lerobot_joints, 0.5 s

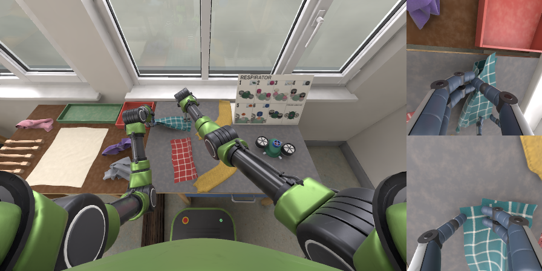R joints -29 52 34 -17 -52 -151, 719 109 779, -4 0 -100, -99 -12 4, 26, tips 0 -22 145, 12 21 147, -12 21 147. L joints 11 12 104 10 -62 169, 639 303 828, 25 0 -97, 97 -1 25, 0, tips 0 4 144, 12 -8 146, -12 -5 146. Torso joints 526. Base. Head 0 57. Camera 104 2 1518, 54 0 -84, 0 -100 0
{"right_j1.pos": -29.1, "right_j2.pos": 52.3, "right_j3.pos": 33.7, "right_j4.pos": -16.9, "right_j5.pos": -51.5, "right_j6.pos": -151.2, "right_grip.pos": 21, "right_thumb_x.pos": 0.0, "right_thumb_y.pos": -22.1, "right_thumb_z.pos": 145.4, "right_index_x.pos": 11.5, "right_index_y.pos": 21.3, "right_index_z.pos": 147.0, "right_middle_x.pos": -11.5, "right_middle_y.pos": 21.5, "right_middle_z.pos": 147.0, "left_j1.pos": 10.8, "left_j2.pos": 12.0, "left_j3.pos": 104.4, "left_j4.pos": 10.3, "left_j5.pos": -62.4, "left_j6.pos": 168.8, "left_grip.pos": 0, "left_thumb_x.pos": 0.0, "left_thumb_y.pos": 3.8, "left_thumb_z.pos": 144.1, "left_index_x.pos": 11.5, "left_index_y.pos": -7.5, "left_index_z.pos": 146.5, "left_middle_x.pos": -11.5, "left_middle_y.pos": -4.7, "left_middle_z.pos": 146.3, "t1.pos": 526.3, "forward.pos": 0.0, "left.pos": 0.0, "turn_left.pos": 0.0, "pan.pos": 0.1, "tilt.pos": 57.2}

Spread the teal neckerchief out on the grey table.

{"right_j1.pos": -29.1, "right_j2.pos": 53.0, "right_j3.pos": 31.2, "right_j4.pos": -17.3, "right_j5.pos": -49.9, "right_j6.pos": -150.5, "right_grip.pos": 22, "right_thumb_x.pos": 0.0, "right_thumb_y.pos": -23.3, "right_thumb_z.pos": 146.0, "right_index_x.pos": 11.5, "right_index_y.pos": 20.6, "right_index_z.pos": 147.1, "right_middle_x.pos": -11.5, "right_middle_y.pos": 20.8, "right_middle_z.pos": 147.1, "left_j1.pos": 10.8, "left_j2.pos": 12.1, "left_j3.pos": 104.2, "left_j4.pos": 10.3, "left_j5.pos": -62.3, "left_j6.pos": 168.8, "left_grip.pos": 0, "left_thumb_x.pos": 0.0, "left_thumb_y.pos": -16.1, "left_thumb_z.pos": 133.2, "left_index_x.pos": 11.5, "left_index_y.pos": 9.2, "left_index_z.pos": 138.3, "left_middle_x.pos": -11.5, "left_middle_y.pos": 10.6, "left_middle_z.pos": 138.5, "t1.pos": 526.2, "forward.pos": 0.0, "left.pos": -0.1, "turn_left.pos": 0.0, "pan.pos": 0.1, "tilt.pos": 57.2}
